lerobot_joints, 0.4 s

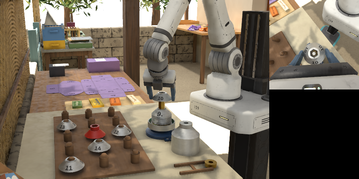R joints -9 20 124 -17 63 -20, 390 -3 142, -38 -32 -87, -65 76 1, 76. Torso joints 509. Camera 1128 961 511, -52 -81 -27, -84 54 -1
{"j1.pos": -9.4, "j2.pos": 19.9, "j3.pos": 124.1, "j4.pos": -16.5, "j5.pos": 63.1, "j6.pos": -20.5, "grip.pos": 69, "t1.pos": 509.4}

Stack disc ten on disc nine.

{"j1.pos": -9.4, "j2.pos": 24.3, "j3.pos": 125.4, "j4.pos": -17.9, "j5.pos": 57.3, "j6.pos": -18.0, "grip.pos": 60, "t1.pos": 509.4}
